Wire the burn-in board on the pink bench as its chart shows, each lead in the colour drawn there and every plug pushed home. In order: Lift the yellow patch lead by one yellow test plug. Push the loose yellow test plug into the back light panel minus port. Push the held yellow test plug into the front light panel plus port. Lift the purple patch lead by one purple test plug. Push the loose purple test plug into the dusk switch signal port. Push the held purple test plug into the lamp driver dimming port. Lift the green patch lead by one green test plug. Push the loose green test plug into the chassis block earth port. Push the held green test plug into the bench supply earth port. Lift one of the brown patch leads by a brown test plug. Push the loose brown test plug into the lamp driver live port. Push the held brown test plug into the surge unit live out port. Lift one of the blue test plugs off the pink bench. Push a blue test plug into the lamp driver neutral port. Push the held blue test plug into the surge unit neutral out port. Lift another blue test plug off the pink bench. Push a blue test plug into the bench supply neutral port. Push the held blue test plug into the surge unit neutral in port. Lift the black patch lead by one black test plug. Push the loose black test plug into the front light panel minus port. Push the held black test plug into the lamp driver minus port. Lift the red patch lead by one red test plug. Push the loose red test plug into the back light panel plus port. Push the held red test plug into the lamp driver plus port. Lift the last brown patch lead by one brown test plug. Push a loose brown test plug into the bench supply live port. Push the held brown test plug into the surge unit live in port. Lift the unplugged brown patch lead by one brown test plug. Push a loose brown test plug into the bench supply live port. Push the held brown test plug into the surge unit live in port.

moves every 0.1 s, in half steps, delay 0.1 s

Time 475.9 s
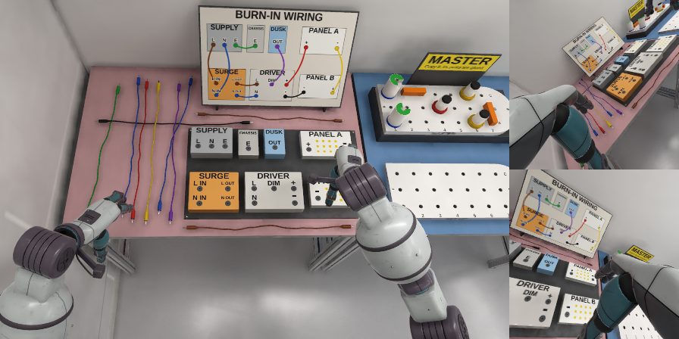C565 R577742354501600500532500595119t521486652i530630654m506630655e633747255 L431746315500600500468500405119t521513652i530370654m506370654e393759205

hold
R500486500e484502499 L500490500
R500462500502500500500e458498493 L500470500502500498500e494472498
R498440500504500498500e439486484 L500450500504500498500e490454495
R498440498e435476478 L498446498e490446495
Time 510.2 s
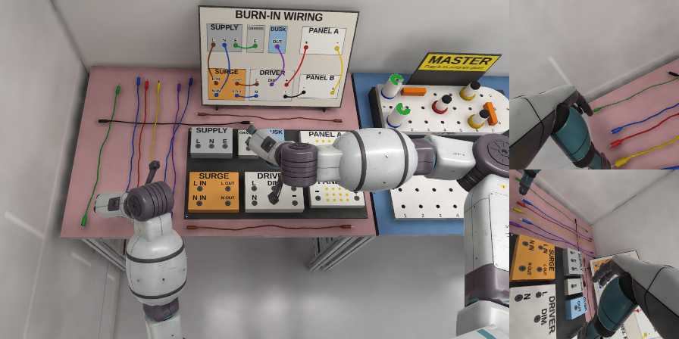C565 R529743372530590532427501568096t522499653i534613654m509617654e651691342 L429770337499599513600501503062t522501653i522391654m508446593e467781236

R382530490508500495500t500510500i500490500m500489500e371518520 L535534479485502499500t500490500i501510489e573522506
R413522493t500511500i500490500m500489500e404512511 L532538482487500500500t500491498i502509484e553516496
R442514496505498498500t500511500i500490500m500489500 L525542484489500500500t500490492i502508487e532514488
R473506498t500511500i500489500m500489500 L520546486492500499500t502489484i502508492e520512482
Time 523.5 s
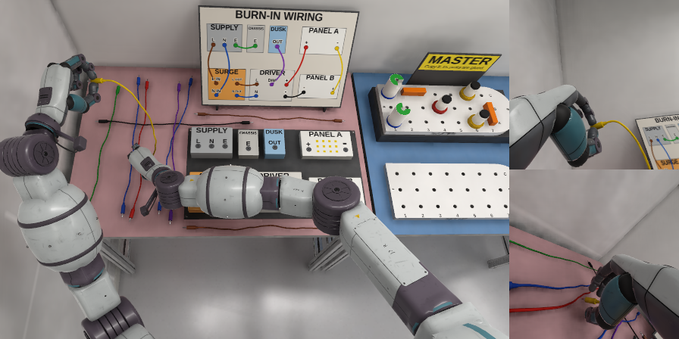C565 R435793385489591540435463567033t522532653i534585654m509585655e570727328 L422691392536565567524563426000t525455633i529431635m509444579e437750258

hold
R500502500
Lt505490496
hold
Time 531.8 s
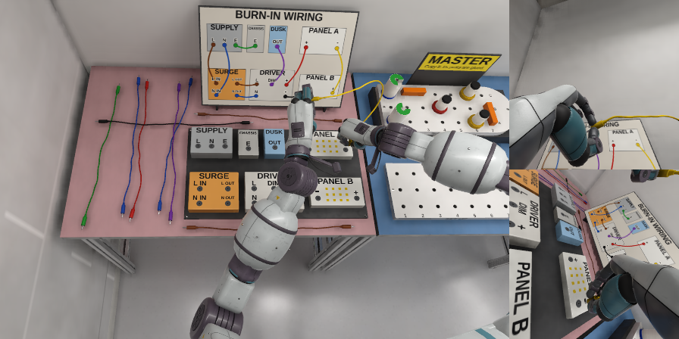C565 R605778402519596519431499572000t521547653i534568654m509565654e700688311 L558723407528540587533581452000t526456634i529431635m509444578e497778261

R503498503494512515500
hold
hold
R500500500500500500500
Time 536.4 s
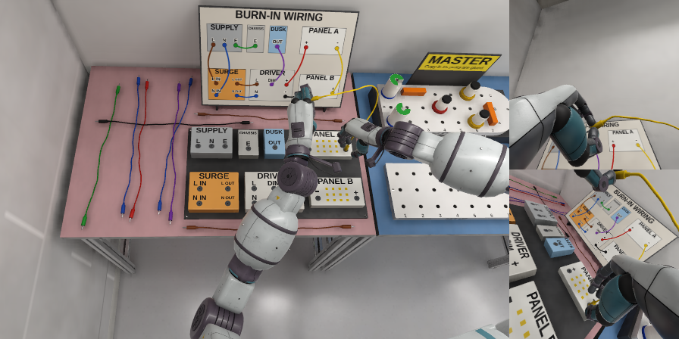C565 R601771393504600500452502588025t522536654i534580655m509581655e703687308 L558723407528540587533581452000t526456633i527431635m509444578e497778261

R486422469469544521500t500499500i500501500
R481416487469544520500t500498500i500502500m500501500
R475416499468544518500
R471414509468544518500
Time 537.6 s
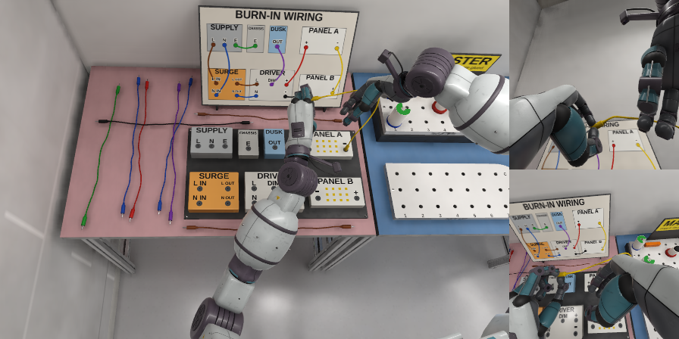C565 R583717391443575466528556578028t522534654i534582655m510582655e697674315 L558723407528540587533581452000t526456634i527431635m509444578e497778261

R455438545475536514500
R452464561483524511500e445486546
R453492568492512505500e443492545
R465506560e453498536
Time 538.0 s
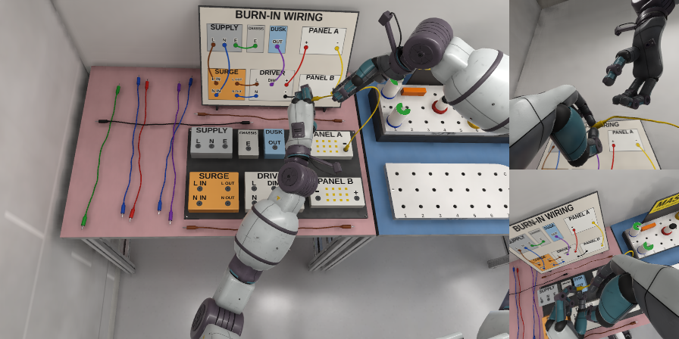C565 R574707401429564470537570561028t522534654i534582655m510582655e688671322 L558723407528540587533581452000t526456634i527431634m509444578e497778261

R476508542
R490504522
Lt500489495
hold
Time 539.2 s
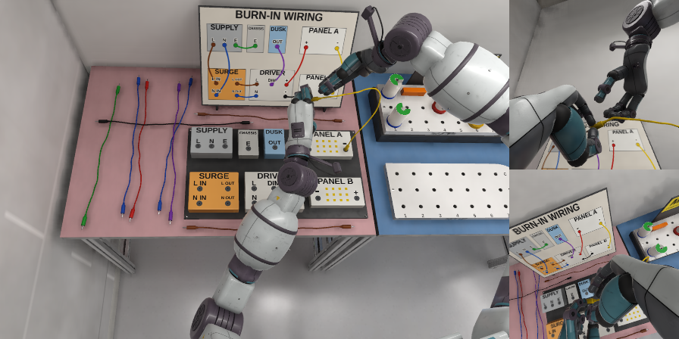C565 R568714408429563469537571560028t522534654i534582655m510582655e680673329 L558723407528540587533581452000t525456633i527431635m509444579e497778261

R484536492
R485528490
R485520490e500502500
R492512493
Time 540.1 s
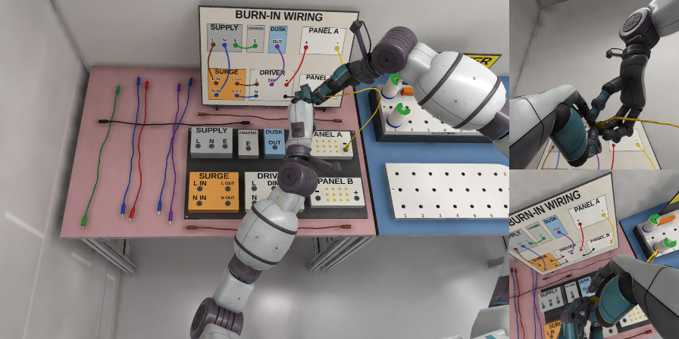C565 R564721406429563469536571560026t522535654i534582655m509581655e678676330 L558723407528540587533581452000t525455633i527431635m509444579e497778261

Rt500506500i500494500m500494500
Rt500506500i500494500m500494500
Rt500506500i500494500m500494500
Rt500507499i500494499m500494499
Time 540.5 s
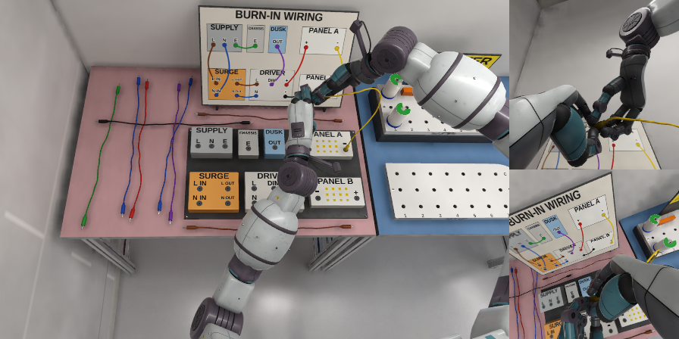C565 R564721406429563469536571560011t522542654i534574655m510573655e678676330 L558723407528540587533581452000t525455633i527431635m509444579e497778261

Rt500507499i500493499m499499499
Rt500504499i500498499m499498499
Rt501507498i499497499m499496499
Rt501509497i498496498m500494498
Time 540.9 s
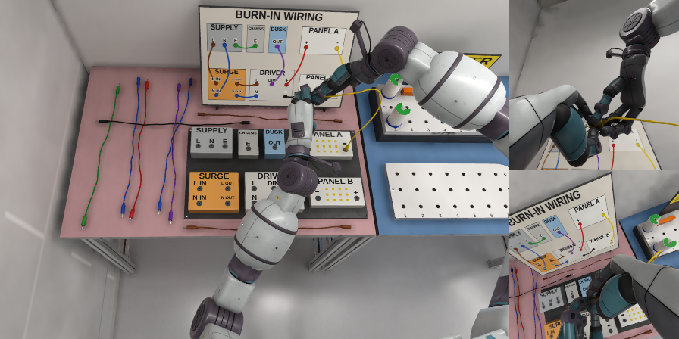C565 R564721406429563469536571560004t521545654i535570655m509571655e678676330 L558723407528540587533581452000t525455633i527431635m509444578e497778261

Rm500495498
Rt501509497i499495498
hold
Lt501492496i502509495
Lt500497499i500503499
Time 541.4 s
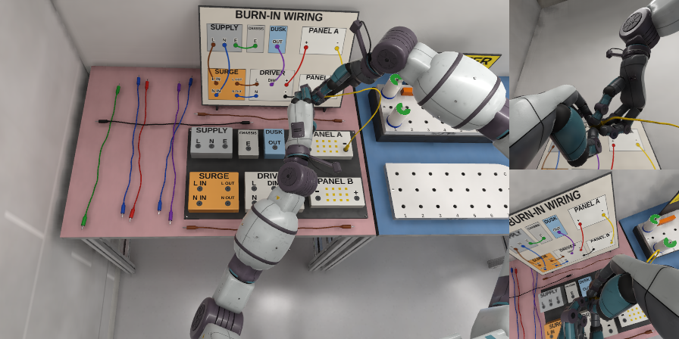C565 R564721406429563469536571560003t521546653i534570655m509569655e678676330 L558723407528540587533581452000t525455633i527431635m509444579e497778261

Lt500501500i500499500
hold
Lt500501500
Li500499500
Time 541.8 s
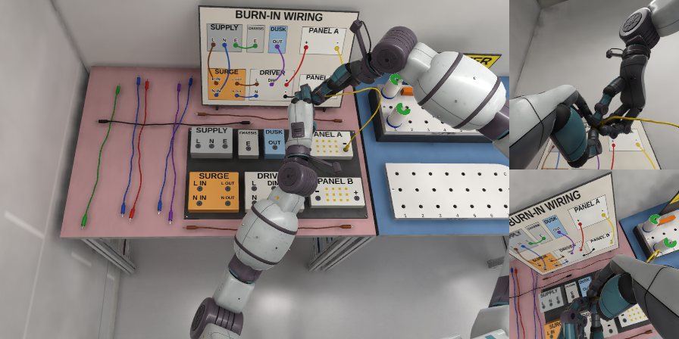C565 R564721406429563469536571560002t521547653i534570655m509569655e678676330 L558723407528540587533581452000t525457634i527429635m509444579e497778261

Lt500503500i500497500
Lt500508501i499491500m500501504
Lt499510502i498488500m500502508
Lt499507501i498490500m500502509
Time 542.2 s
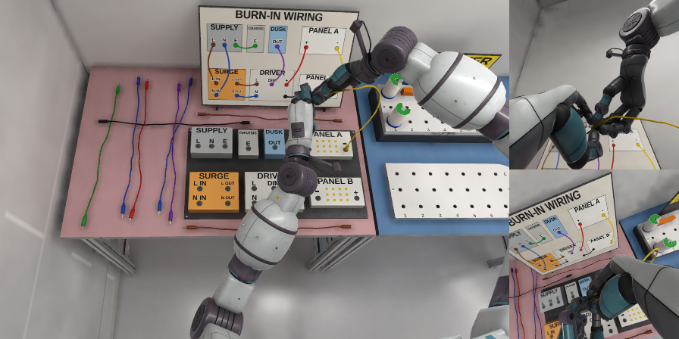C565 R564721406429563469536571560000t521548653i534569654m509567654e678676330 L558723407528540587533581452008t525463634i527423635m509445581e497778261

Lt500501499i500498500m500500508
Lt500497498i500502500m500499506
hold
Lm500500502
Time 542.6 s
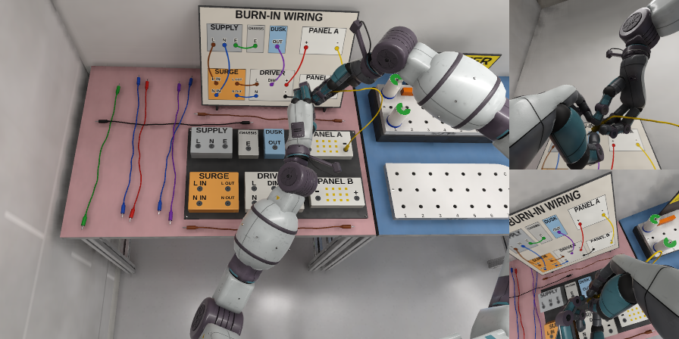C565 R564721406429563469536571560000t521549653i534569654m509567654e678676330 L558723407528540587533581452012t524465633i526419635m509446591e497778261

hold
hold
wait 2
L496500499
L479504492
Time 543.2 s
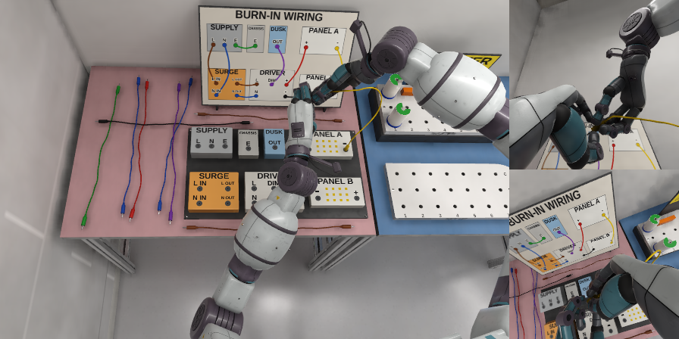C565 R564721406429563469536571560000t521549653i534569654m509567654e678676330 L558723407528540587533581452011t524464633i526419635m509446592e497778261

R503500499502498501500 L459508483498498499500
R517496495503494499500 L434512465494494498500e446508467
R530494488508488495500 L416516450489488496500e409496469
R537504475517476489500 L403520434479476492500e391486471
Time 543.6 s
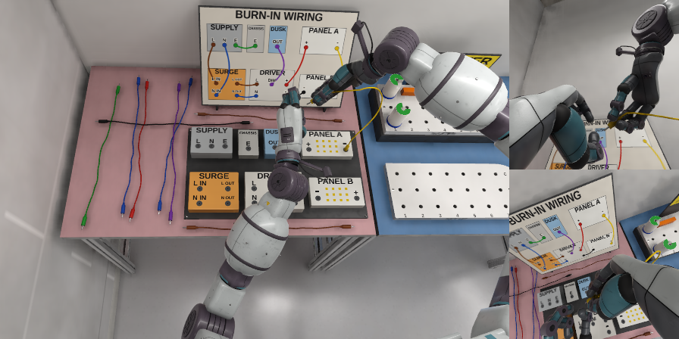C565 R566721406430564468535570562000t521549653i534569654m509567654e679676329 L548725403526542587535580451011t524464633i526419635m509446592e491780257

R534520461524464481500 L399524422471466487500e427494467
R532530454527460478500 L397528415465462485500e472512460
R533528452529458479500 L399532416462460486500e502520460
R533528452528456481500 L396530417461460485500e512518468
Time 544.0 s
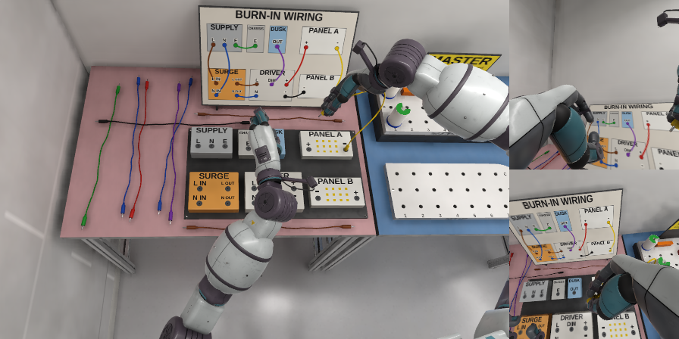C565 R573726398447577465526554580000t521549653i534569654m509567654e685675325 L527731387513557581553565446011t524464633i526419635m509446592e476779249

R531528452528456481500 L396528417461460485500e515514478
R531534450527458478500 L395532416461458485500e516512485
R530532449527458478500 L394532418460458487500e516510491
R529528451529458479500 L396530419460458487500e513504499
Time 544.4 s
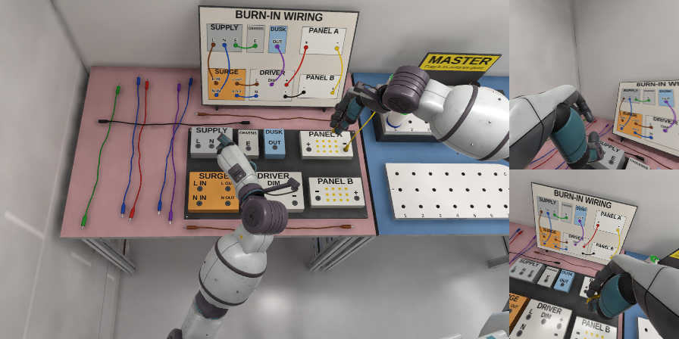C565 R581732388470590469505534594000t521549653i534569654m509567654e693676319 L505739369500575566574544449011t524464633i526419635m509446592e477783243

R531532450529458479500 L398536419460458487500e508502501
R532534448527456480500 L399548422460458487500e504502500
R532532448527456480500 L401558427461458485500i500501500e501502498
R531530452527458480500 L407568434461458485500
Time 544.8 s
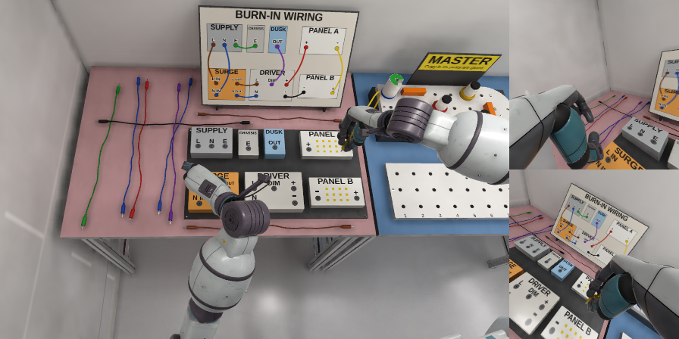C565 R588739378492598483479515597000t521549653i534569654m509567654e701677311 L484747352494590543589524462011t524464633i526420635m509446592e479784240

R529532451527462480500 L416576439460460487500t500501500e553516496
R529532451527460480500 L421586443462462488500t500500499i500501500e612528497
R532534448527458480500 L426598445462462488500t500499500i500500501e637526499
R537538447527458480500 L439604452466466489500i500499500e596516495
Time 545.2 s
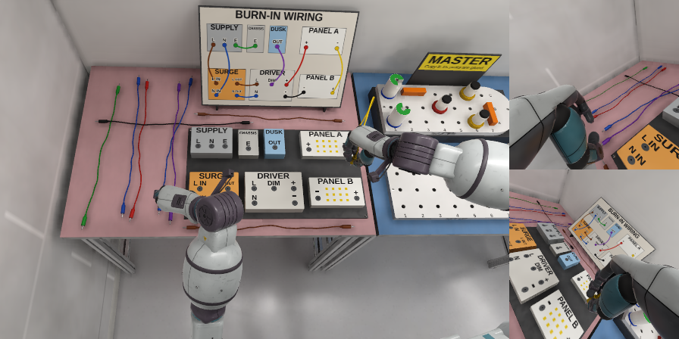C565 R595745369509600503453502588000t521549653i534569654m509567654e708678302 L466764339496598518598507483010t524464633i526421635m509446592e489787238

R536540449528458481500 L452604463473472492500i500499500
R535554451527460480500 L465602474482482498500
R534562455526460482500 L478596483489490500500
R532574465521466484500 L492578493i500501500
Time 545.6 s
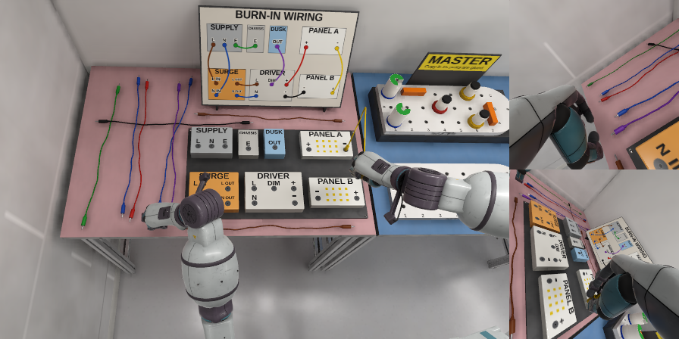C565 R602754360519595526429495571000t521549653i534569654m509567654e716681291 L457784332500600501600500499010t524463633i526420635m509446592e502790235

R530580477518474487500 L499558497
R522580491511484493500 L502532501
R515576501506492496500
R508562507 L499502502
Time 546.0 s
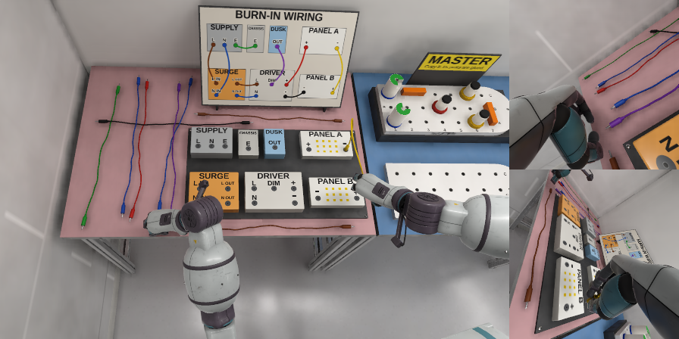C565 R608770356521589540418494557000t521549653i534569654m509567654e720684283 L457794331500600500600500500009t524463633i526421635m509446592e505792230

R504550506
R503528503
R502512501
hold
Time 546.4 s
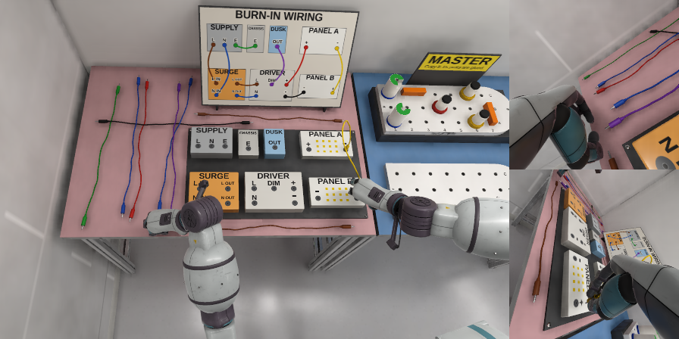C565 R609779357521589540418494557000t521549653i534569654m509567654e719687285 L457795331500600500600500500009t524463633i526421635m509446592e505792230

hold
R502498501493508508500 L501516503
R503498503483518517500e503486499 L502530505
R506498507476528525500 L504534512
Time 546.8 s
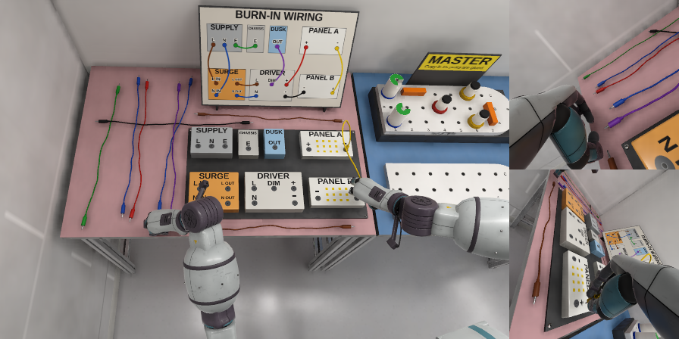C565 R609778357520591537420493560000t521549653i534569654m509567654e719687285 L457796332500600500600500500009t524463633i526421635m509446592e505792229

R506496507475532527500 L503526520e499498508
R507498505476528523500 L502514529e496494518
R505498504482522519500 L500506530e495494524
R503498503490512511500 L500500530t500501500e499492525
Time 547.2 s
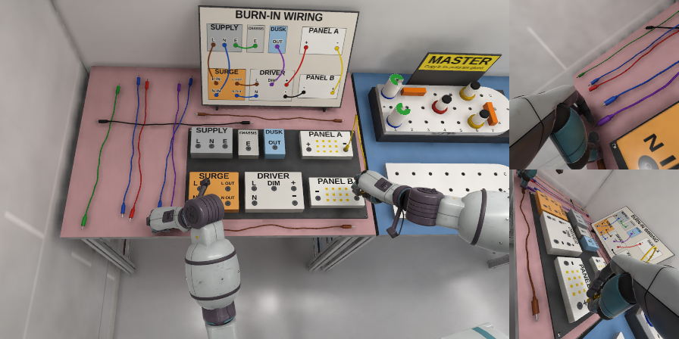C565 R610778357509598518435492576000t521549653i534569654m509567654e720684284 L457801336500600500600500501009t524463633i526421635m509446592e505792230

L500504523e499494521
L501498515
hold
hold
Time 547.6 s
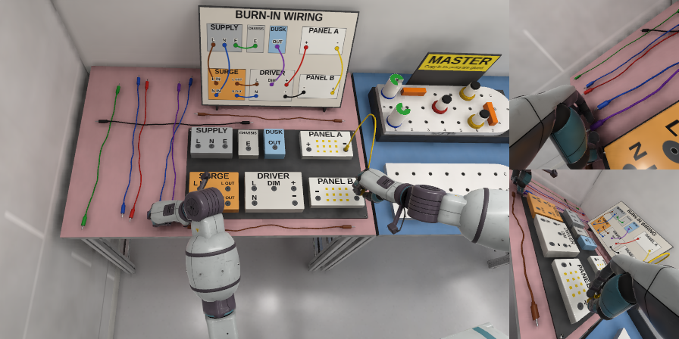C565 R610778358506599515438492578000t521549653i534569654m509567654e720684283 L457801340500600500600500501010t524464633i526421635m509446592e505791235

L500500500
hold
hold
hold
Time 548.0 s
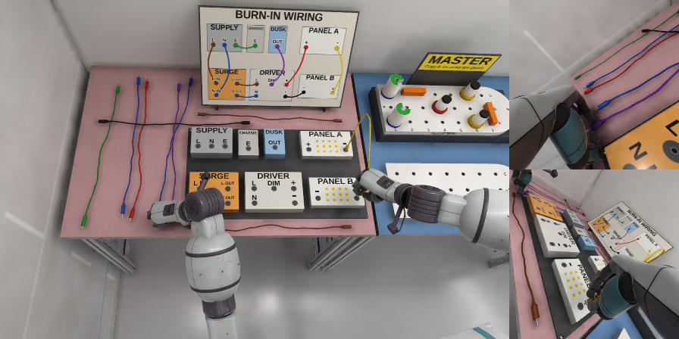C565 R610778358506599515438492578000t521549653i534569654m509567654e720684283 L458801340500600500600500500010t524464633i526421635m509446592e505791235

L502500501
hold
hold
hold
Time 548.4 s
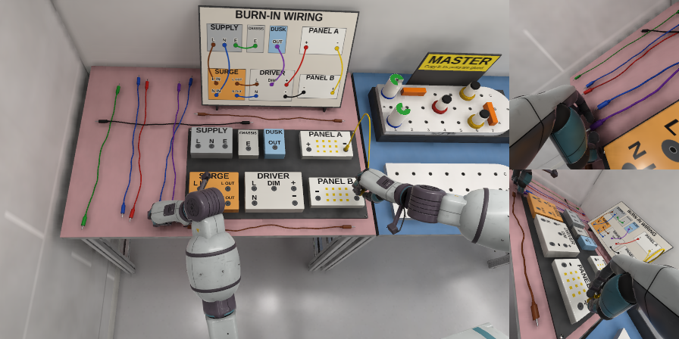C565 R610778358506599515438492578000t521549653i534569654m509567654e720684283 L458801340500600500600500500010t524464633i526421635m509446592e505791235

hold
hold
R501512496t501510497i499494498m500496498 L500502500
R500522494t501514496i498492498m500494498 Lt500498500i500502500
R500526494m499494497 L499504502t500495500i501505500
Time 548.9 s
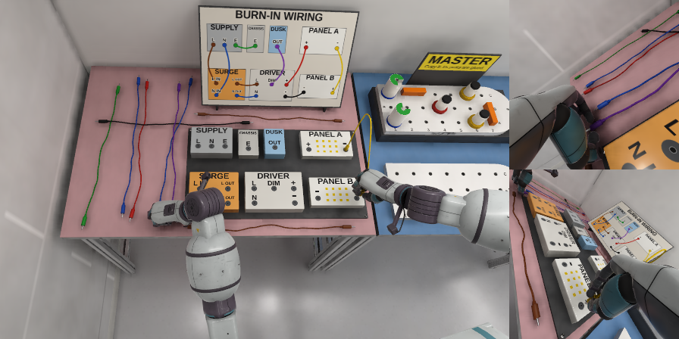C565 R610780357506599515438492578000t521549653i534569654m509567654e720684283 L458801340500600500600500500010t524464633i526421635m509446592e505791235

R500520500
R500514504t502512496i498490497m500496498 Li500505500
R500510506 Lt500498500i500504500
R500510504 Lt500498500i500504500
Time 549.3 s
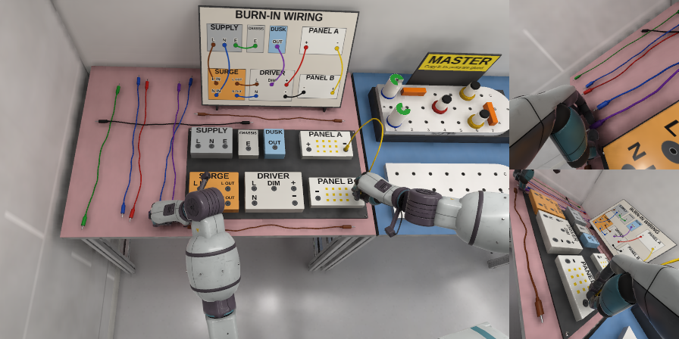C565 R610783357506599515438492578000t522555651i533565654m509564653e719686284 L457801340500600500600500501002t524459633i527426635m509446592e505791235

R499510502t501509496m499496498 Lt500497500i500504501
R500510500t501510496i499496498m499495498 Lt500496500i500499501
Rt501512496i498495498m499494498 Lt500498499i500501499
Rt501513495i498494498 Lt501494497i501505497m500500497
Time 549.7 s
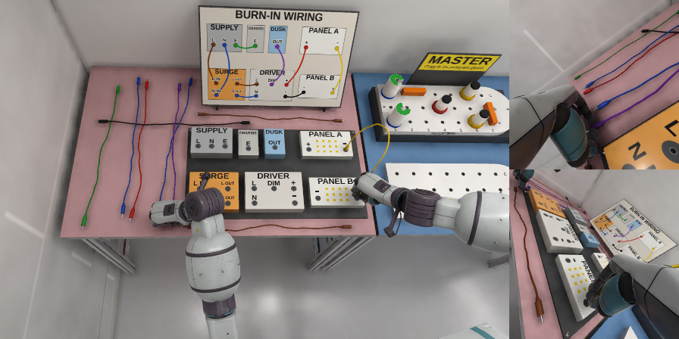C565 R610784357506599515438492578000t522556651i533563653m508563653e719686285 L458801340500600500600500500000t524457634i527429635m509446592e505790235

Rt502514494m500494497 L500502500t502491495i502510495m500501496
Ri498493497m500493497 Lt501490495i502511495m500500496
Lt501489495i502511495m500500496
Lm500500496
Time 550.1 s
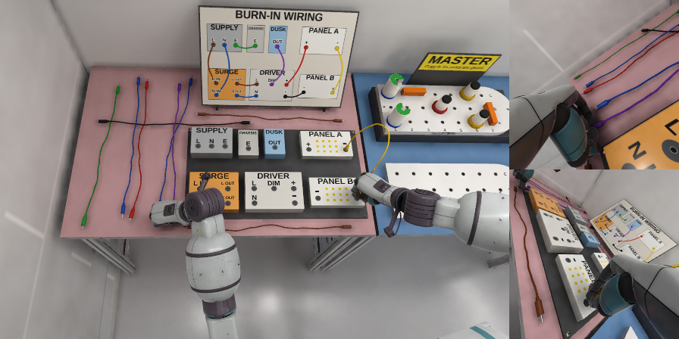C565 R610785357506599515438492578000t522557651i533564654m508563653e719686285 L458801340500600500600500500000t524455632i527430634m509446588e505791235

Lm500500496
Rt501513495m500494497 Lm500500496
R499510502t501511496i499494498
R499518502t501510496i499495498m500495497 Lm500500496
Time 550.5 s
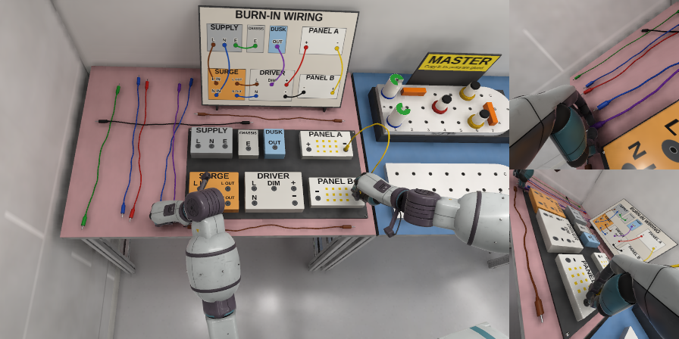C565 R610785357506599515438492578000t522557651i533564654m508563653e719686285 L458801340500600500600500500000t524455632i527430635m509446583e505791235

R502524501t501509496m500495498
R500522500500500500500t501509497m500496498
R500520500t501508497i498495498 Lm500498499
R500518500
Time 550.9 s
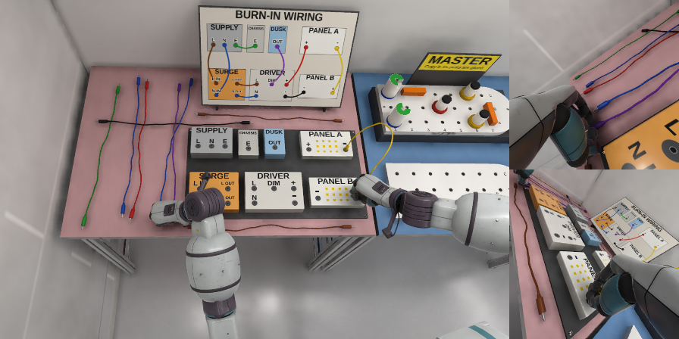C565 R610788357506599515438492578000t522556651i534564654m508563653e718687286 L458801340500600500600500501000t524455632i527430635m509446579e505791235

R500514500
hold
Rm500497499
Rt501508497i499496499
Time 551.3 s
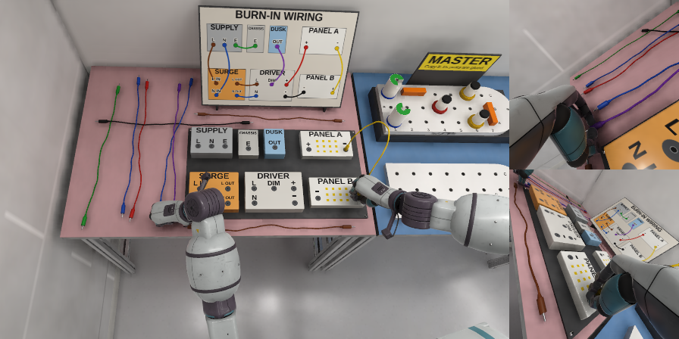C565 R610789357505599516438491578000t522556651i533564653m508562652e718688286 L458801340500600500600500500000t524455632i527430635m509444579e505791235

R502510501t500501499i499501500m501502500
R502506501t499489501i501507500m501511501
R500504500t499483502i501513501m501517502
R499500502t499482502m501516502
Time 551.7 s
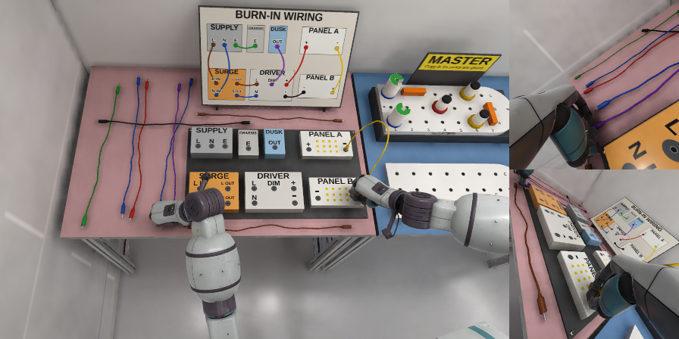C565 R610789357506599516438491578000t522551651i534568653m508567652e718688286 L458801340500600500600500500000t524455632i527430635m509444579e505791235

R499496502t500484502i500512501m501513502
R502494501t500486502i499509500m500508501
R503494499t500490501i498507500
R500494500t500497500
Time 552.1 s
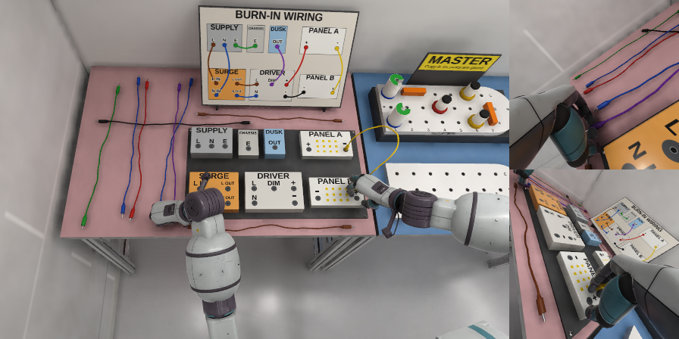C565 R610788357506599515438492578030t521533654i535583655m509585655e718687286 L458801340500600500600500501000t524455632i527430635m509444579e505791235

Rt500503500i498501500m501499500
Rt500504500m501497500 Lt502490496i502511494
Ri499499500m501496500
Rt500502500i499498500m501495499
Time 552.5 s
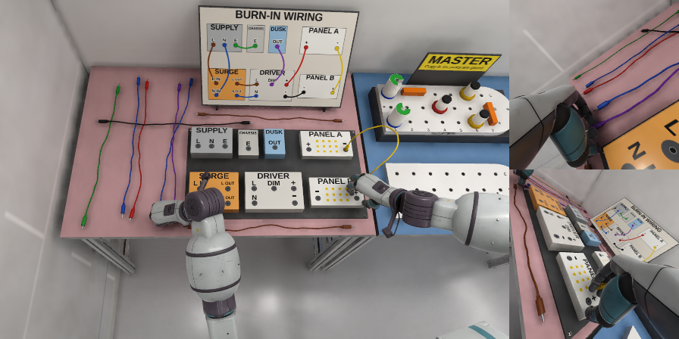C565 R610787357506599515438492578030t521534654i534584655m508585655e718687286 L458801340500600500600500500000t524455632i527430635m509444579e505791235

Ri499498500
Ri499498500m502496499
Rm502496499
Ri499499500
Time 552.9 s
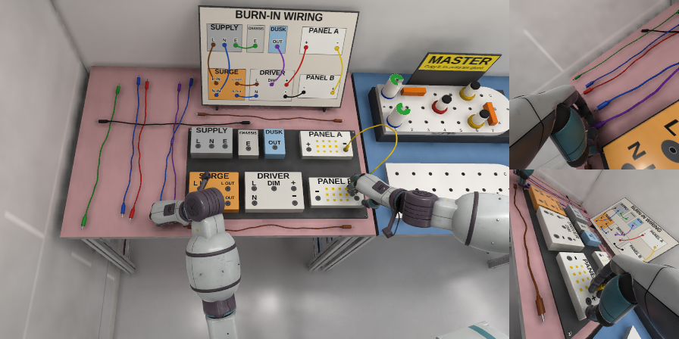C565 R610787357506599515438492578025t521536654i534581654m509582655e718687286 L458801340500600500600500500000t524455632i527430635m509444579e505791235

Rm501497499
R500500500
R498486499
R494466500
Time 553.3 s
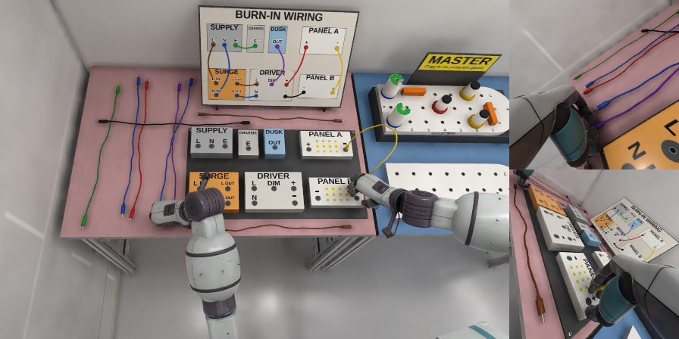C565 R610787357506599515438492578024t521536654i534580654m509580655e718687286 L458801340500600500600500500000t524455632i527430635m509444579e505791235

R470456500500496500500
R439460497500494500500i499501501
R412476497500490500500
R398490499500490500500e447516579
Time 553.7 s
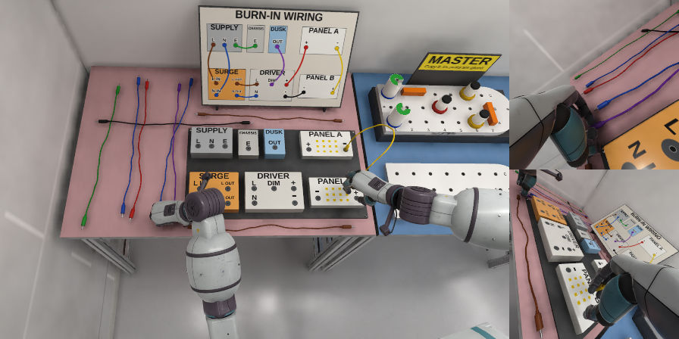C565 R602779357505599516436491576024t521536654i534580655m509580655e717687288 L458801340500600500600500500000t524455632i527430635m509444579e505791235

R392500498500488500500m501498499e436518587
R390500498500488500500
R391500496500488500500
R391500496500488500500i499501500
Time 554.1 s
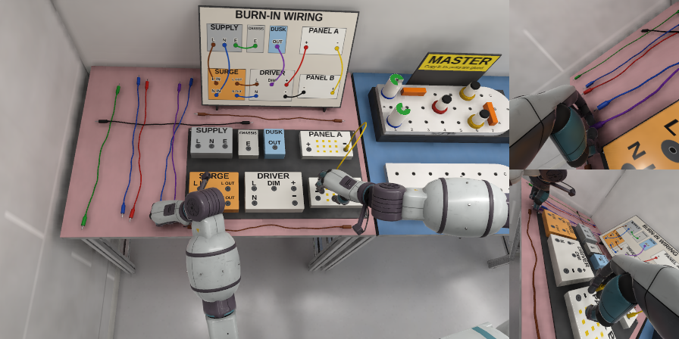C565 R580779357504599516430492571024t521536654i534580655m509580654e705690304 L458801340499600500600501500000t524455632i527430635m509444579e505791235

R397506496500488500500e425522570
R409514498500490500500e428520561
R437524498502492501500i498501500e447520540
R468534499i498501499
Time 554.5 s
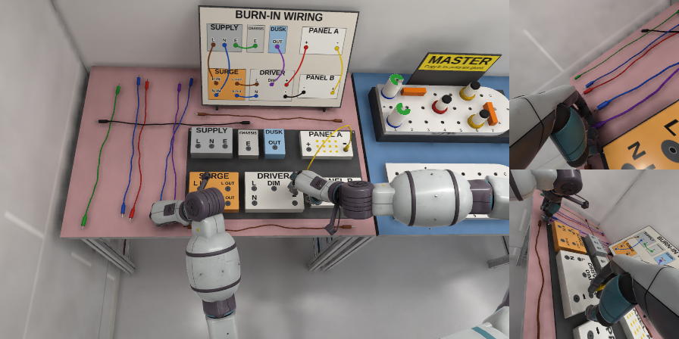C565 R560780356503599516424492565024t521536654i534580655m509580654e690695319 L458801340500600500600500500000t524455632i527430635m509444579e505791235

R492528499
hold
R500502500i499501500
Lt503490496
